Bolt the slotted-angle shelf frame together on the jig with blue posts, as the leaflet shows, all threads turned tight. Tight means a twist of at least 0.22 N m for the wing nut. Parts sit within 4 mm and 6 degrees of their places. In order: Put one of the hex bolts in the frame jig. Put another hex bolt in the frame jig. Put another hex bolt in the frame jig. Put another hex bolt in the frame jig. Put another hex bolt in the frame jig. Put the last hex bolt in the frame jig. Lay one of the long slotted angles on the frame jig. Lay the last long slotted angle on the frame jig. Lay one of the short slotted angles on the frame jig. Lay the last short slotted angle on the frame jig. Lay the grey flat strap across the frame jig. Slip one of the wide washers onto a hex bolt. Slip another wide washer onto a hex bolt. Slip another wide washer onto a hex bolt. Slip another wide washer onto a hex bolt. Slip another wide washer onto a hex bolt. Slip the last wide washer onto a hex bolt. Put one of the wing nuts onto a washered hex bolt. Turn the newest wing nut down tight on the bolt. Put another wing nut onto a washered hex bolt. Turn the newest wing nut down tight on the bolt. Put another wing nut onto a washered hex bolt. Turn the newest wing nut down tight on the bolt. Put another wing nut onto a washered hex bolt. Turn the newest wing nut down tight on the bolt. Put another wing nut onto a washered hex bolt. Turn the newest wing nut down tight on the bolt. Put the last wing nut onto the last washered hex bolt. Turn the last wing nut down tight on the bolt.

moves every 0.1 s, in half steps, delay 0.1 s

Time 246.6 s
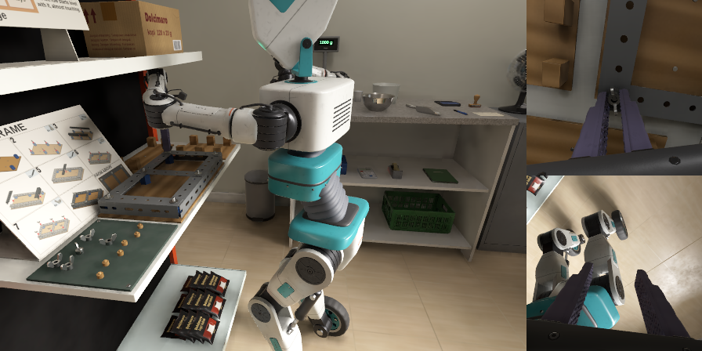C524 R532584574515596475586500551056e588545615 L405595531500600500507500400015e430543461

L501500498500612500500
L501500498500606500532e499496497
L501500498500576500500
L501500498498534499500
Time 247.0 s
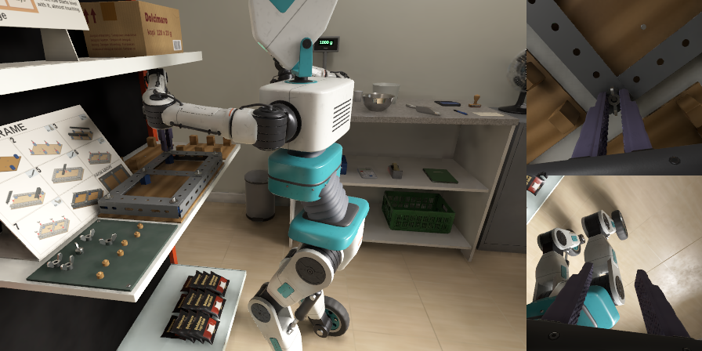C524 R532584575515596475586500550056e588545615 L406595531500600500431500427015e429543461

L500500500498472499500
L499500502500418500500
L500500500500392500500
L500500500500388500500e501496498
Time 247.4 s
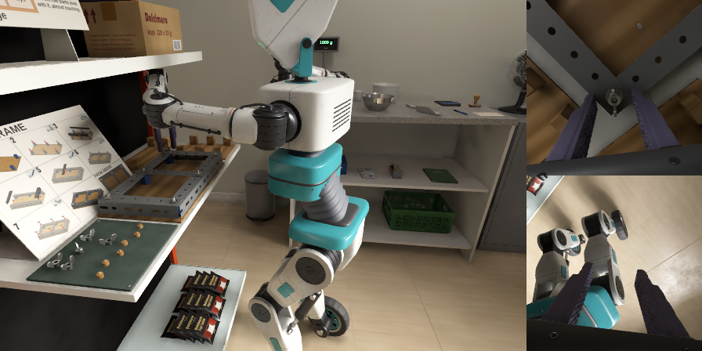C524 R532584574515596475586500551056e588545615 L406595531500600500442500419048e430543461

L500500500500390500500
L500498500500390500500
L500500500500388500500
L500500500500388500500e500498500
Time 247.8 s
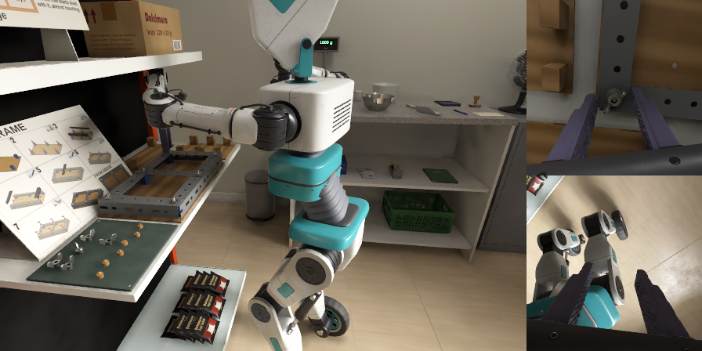C524 R532584574515596475586500550056e588546615 L406595531500600500521500402048e430543461

L500500500500390500500
L500498500500390500500
L500500500500390500500
L500500500500390500500e500496500
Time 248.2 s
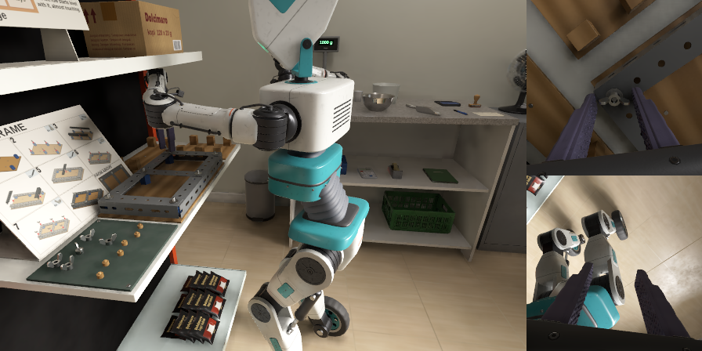C524 R532584574515596475586500551056e588546615 L406595531500600500587500450048e430543461

L500502500500388500500
L500500500500388500500
L500500500501390498500
L500500500501390498500e499498502
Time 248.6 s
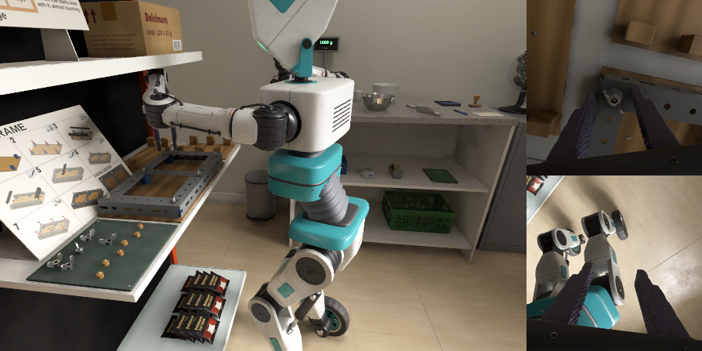C524 R532584574515596475586500551056e588546615 L406595531499600500595501531048e430543461

L501500498500388500500
L500500500500388500500
L500500500500390500500
L500500500500390500500e500496500
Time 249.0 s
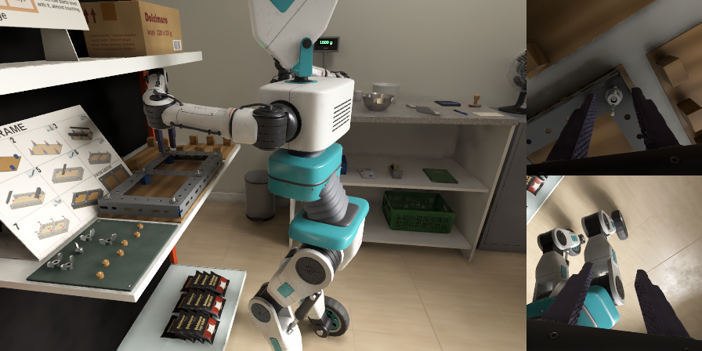C524 R532584574515596475586500551056e588545615 L406595531500600500541500591048e429543461

L500500500501390498500
L500500500501388498500
L500502500500388500500
L500500500500390500500e499498502
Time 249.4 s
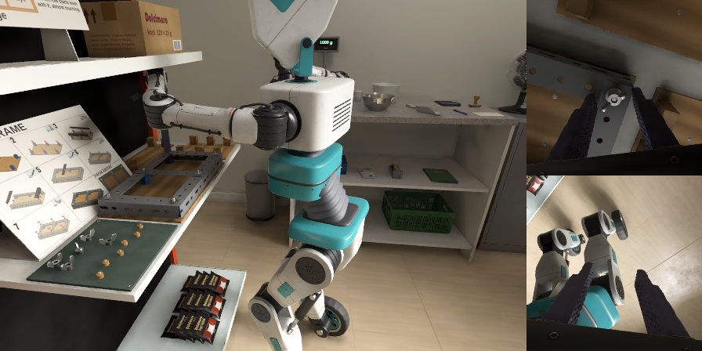C524 R532584574515596475586500551056e588545615 L406595531500600500460500591048e429544461

L500498500500390500500
L500498500500396500460
L500502500500424500460
L500500500500458500460
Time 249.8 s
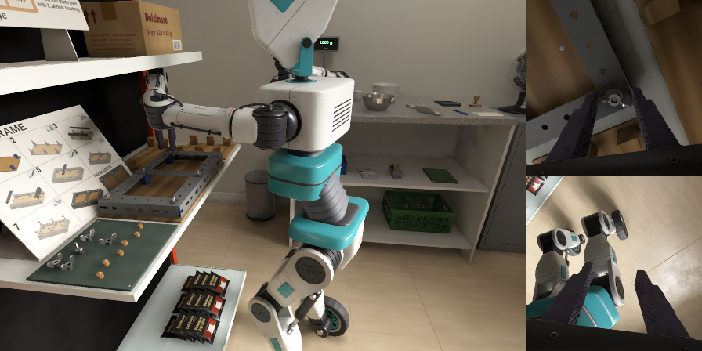C524 R532584574515596475586500551056e588545614 L406595531500600500406500534048e430544461

L500500500500482500500
L500500500500494500460
L500500500500500500478
hold
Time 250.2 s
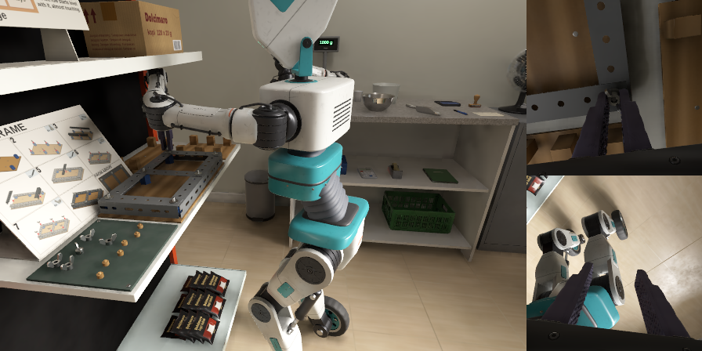C524 R532584574515596475586500551056e588545614 L406595531500600500401500514015e430544461

hold
hold
L500500500500544500500e500492500
L500500500500588500500
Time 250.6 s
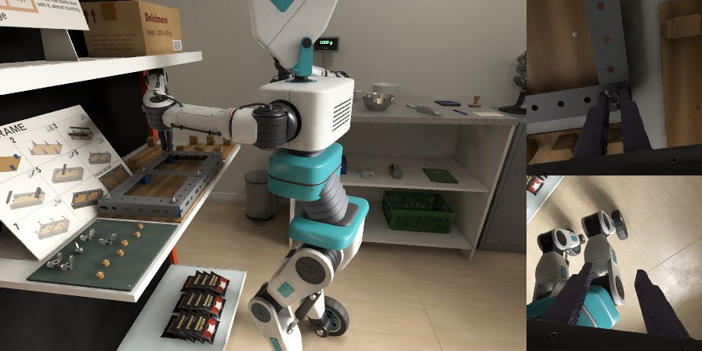C524 R532584574515596475586500551056e588545614 L406595531500600500402500518015e430544461

L500500500500604500500
L500500500500604500500
L500500500500604500500
L500500500500606500500e500494500
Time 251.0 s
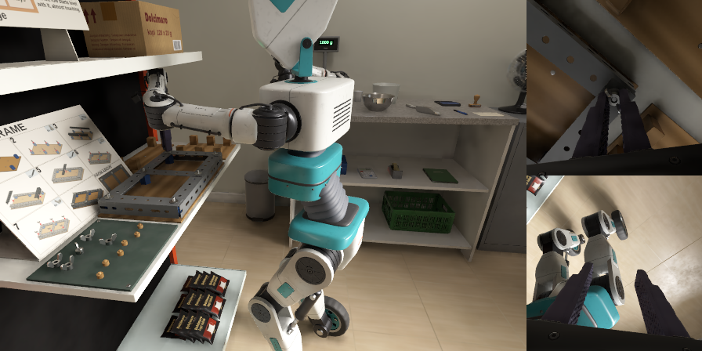C524 R532584574515596475586500550056e588545615 L406595531500600500442500582015e430544461

L500500500500606500500
L500500500500604500500
L500500500500604500500
L500500500500606500500e500496500
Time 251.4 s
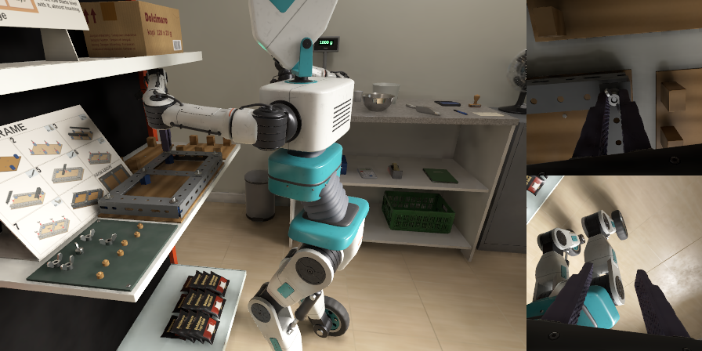C524 R532584574515596475586500551056e588545615 L406595531500600500517500599015e429543461

L500500500500606500500
L500500500500606500500
L500500500500606500500
L500500500500604500500e501496498
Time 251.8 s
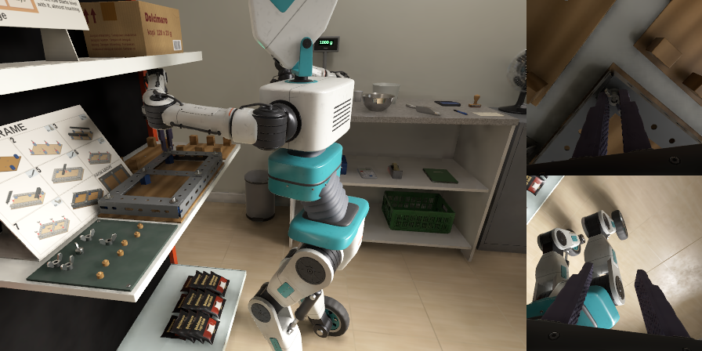C524 R532584574515596475586500551056e588545615 L406595531500600500582500557015e429543461

L500500500500604500500
L500500500500606500500
L500500500500606500500
L500500500502606501500e498496499
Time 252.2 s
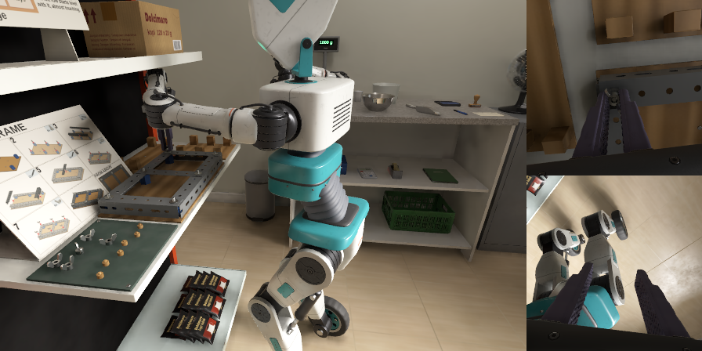C524 R532584574515596475586500550056e588545615 L406595531500600500598500481015e430543461

L500500500502606501500
L500500500500604500500
L500500500499604502500
L500500500500606500500e501496498
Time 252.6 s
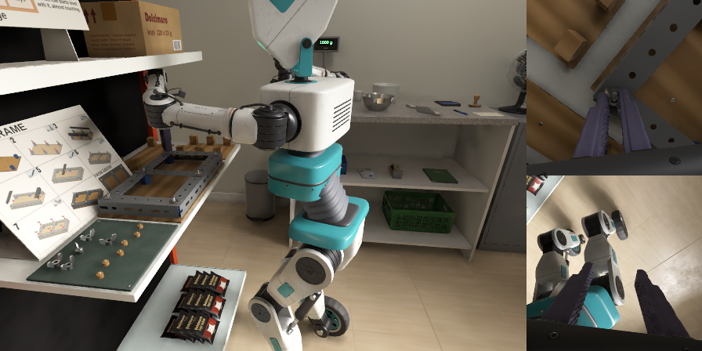C524 R532584574515596475586500551056e588545615 L406595531500600500556500417015e430543461

L500500500500606500500
L500500500500604500500
L500500500500604500500
L500500500500606500500e500496500
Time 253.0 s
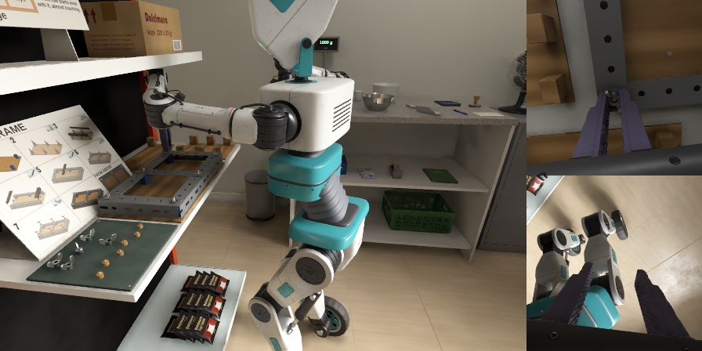C524 R532584574515596475586500551056e588545615 L406595531500600500481500402015e430543461

L500500500502606501500
L500500500502600501533
L500500500500572500500
L500500500500534500500
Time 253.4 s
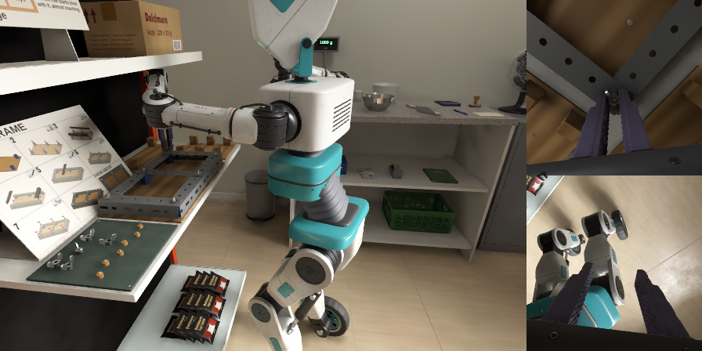C524 R532584574515596475586500551056e588545615 L406595531500600500419500441015e429543461

L500500500500474500500
L500500500500420500500e501496498
L500500500500396500500
L500500500500392500500
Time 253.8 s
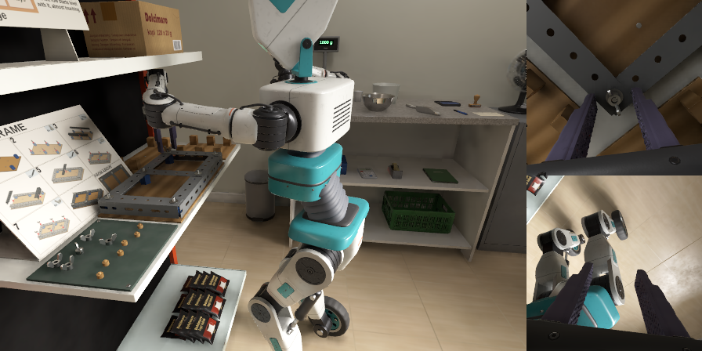C524 R532584574515596475586500551056e588546615 L406595531500600500441500420048e429543461

L500500500501390498500
L500500500501390498500e499496502
L500500500500392500500
L500500500500392500500
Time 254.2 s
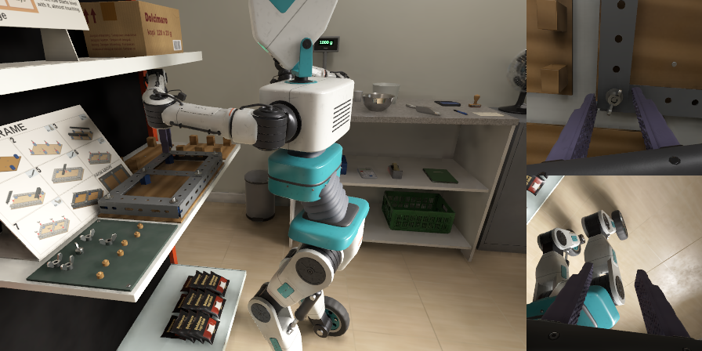C524 R532584574515596475586500551056e588546615 L406595531500600500518500402048e429543461

L500500500500392500500
L500500500498392499500e502498505
L500502500498392499500
L500500500500392500500
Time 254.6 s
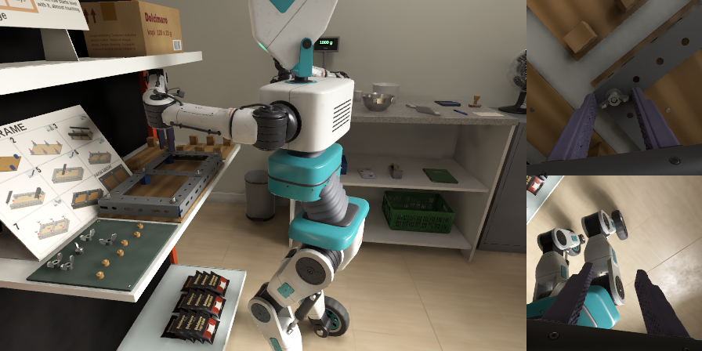C524 R532584574515596475586500551056e588546615 L406595531500600500584500446048e430543461

L500500500500392500500e500498500
L500500500500392500500
L500500500500392500500
L501500498500392500500
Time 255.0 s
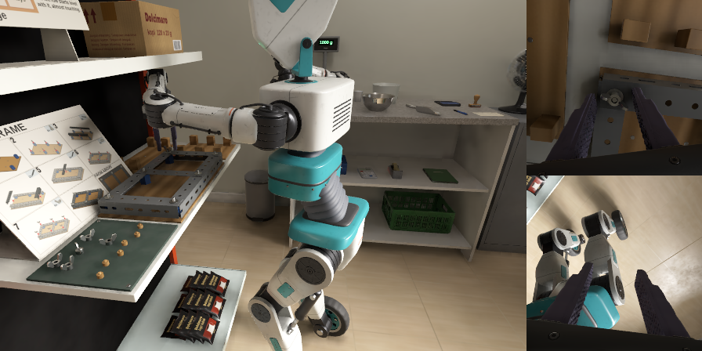C524 R532584574515596475586500551056e588545615 L406595531500600500597500524048e430543461

L500500500500392500500e501498498
L500500500501392498500
L500500500501392498500
L500500500500392500500
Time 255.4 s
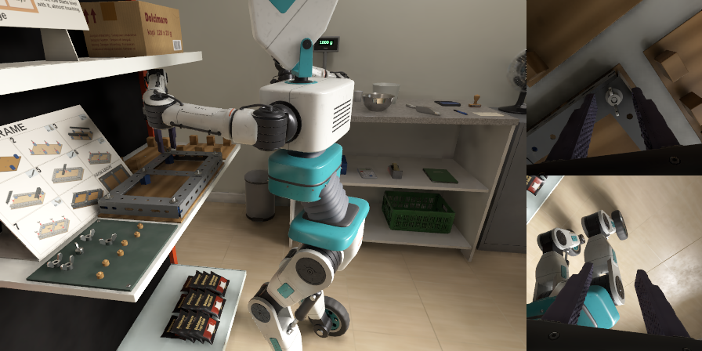C524 R532584575515596475586500551056e588546615 L406595531500600500549500587048e430543461

L500500500500392500500e499496502
L500500500500392500500
L500500500500392500500
L500502500500392500500
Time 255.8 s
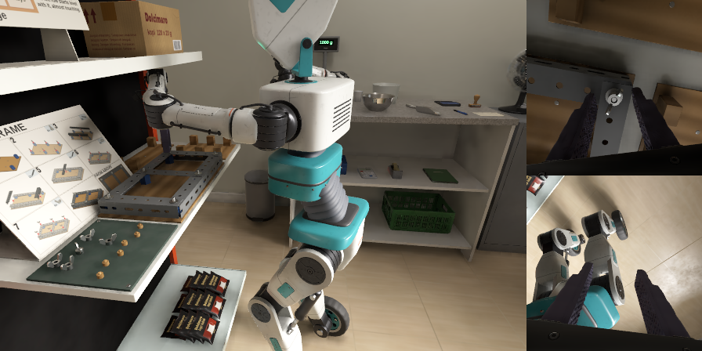C524 R532584574515596475586500551056e588545615 L406595531500600500471500596048e429543461

L500500500500392500500e500498500
L500500500501392498500
L500500500500392500500
L500502500500398500460
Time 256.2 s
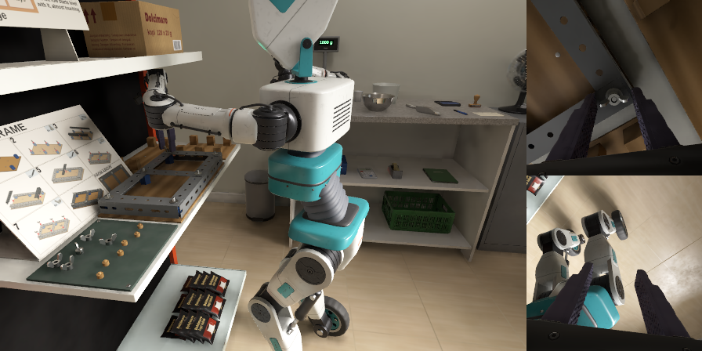C524 R532584574515596475586500551056e588545615 L406595531500600500410500544048e430544461

L502500501500426500460
L500498500500458500460e500494500
L500500500500482500464
L500500500
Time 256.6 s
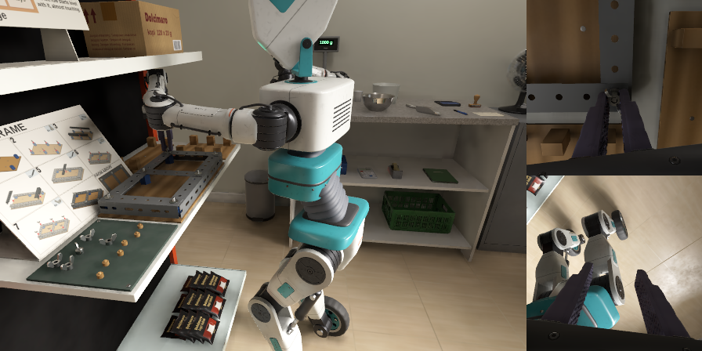C524 R532584574515596475586500551056e588545615 L406595531500600500400500498015e430544461

hold
hold
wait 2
L500500500500544500500
L500500500500590500500
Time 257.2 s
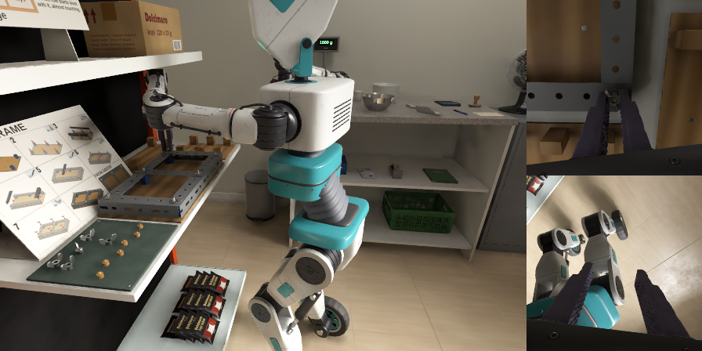C524 R532584574515596475586500551056e588545615 L406595531500600500400500498015e429544461

L500500500500608500500
L500500500500608500500e500494500
L500500500500608500500
L500500500500608500500
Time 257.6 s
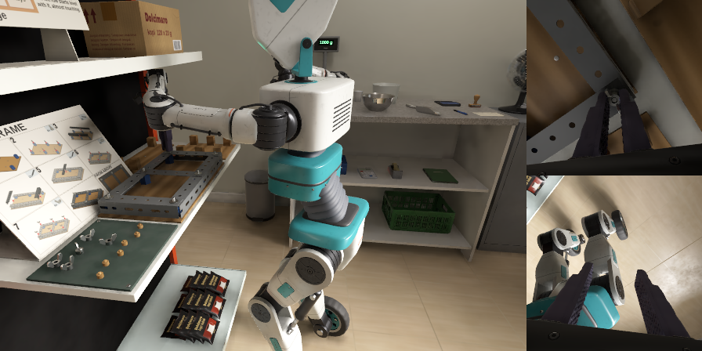C524 R532584574515596475586500551056e588545615 L406595531500600500424500565015e430544461

L500500500500608500500
L500500500500608500500
L500500500500608500500e500494500
L500500500500610500500
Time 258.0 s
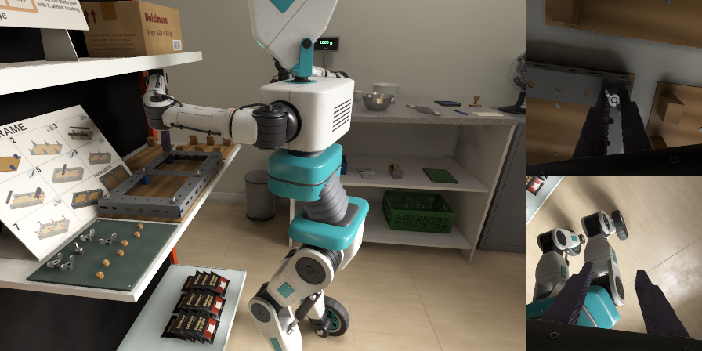C524 R532584574515596475586500551056e588545615 L406595531500600500495500600015e429544461

L500500500500610500500
L500500500500608500500
L500500500500608500500e500494500
L500500500500608500500
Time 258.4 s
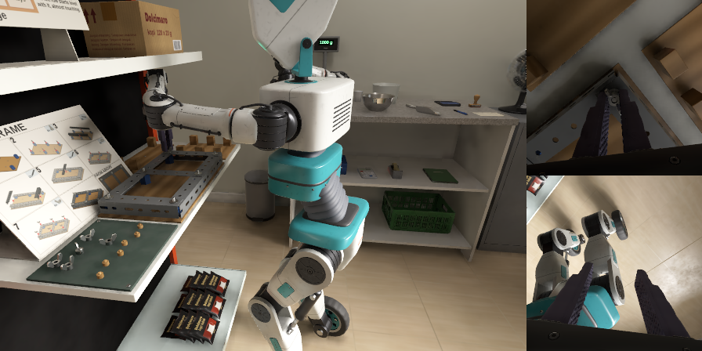C524 R532584574515596475586500550056e588545615 L406596531500600500570500572015e429544461

L500500500500608500500
L500500500500608500500
L500500500500608500500
L500500500500608500500e501496498
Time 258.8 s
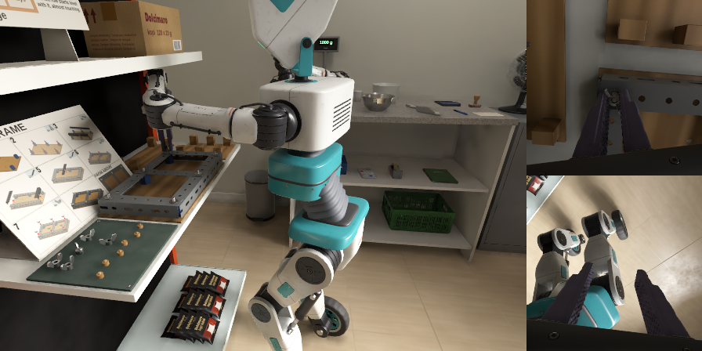C524 R532584574515596475586500551056e588545615 L406596531500600500600500499015e429543461

L500500500502610501500
L500500500502610501500
L500500500500608500500
L500500500499608502500e501494498
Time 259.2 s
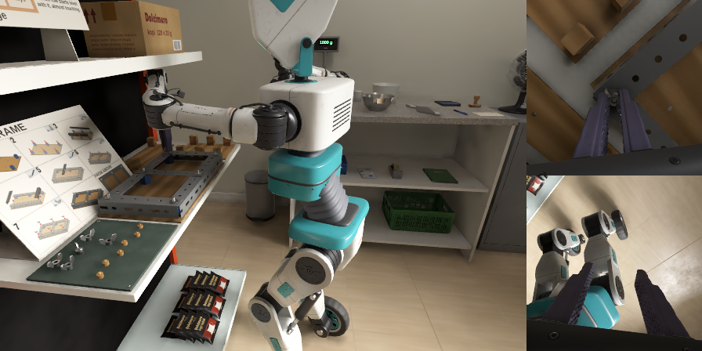C524 R532584574515596475586500551056e588545615 L406596531500600500567500426015e429543461

L500500500499608502500
L500500500500608500500
L500500500500608500500
L500500500500608500500
